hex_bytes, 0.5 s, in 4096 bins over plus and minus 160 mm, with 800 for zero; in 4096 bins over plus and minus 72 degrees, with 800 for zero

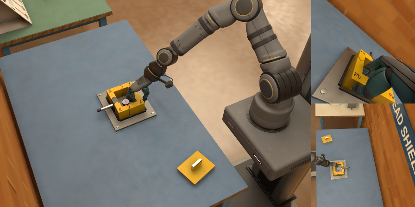R -68 1042 874, -4 99 -10, -97 -7 -23, 19, tips 14 21 104, 18 50 107, 3 55 105. Base. Camera 1082, 0 77 64, 100 0 0

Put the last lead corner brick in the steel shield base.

80580F7A380080080080D7FD7368137FF9297FC8028C180A800800800
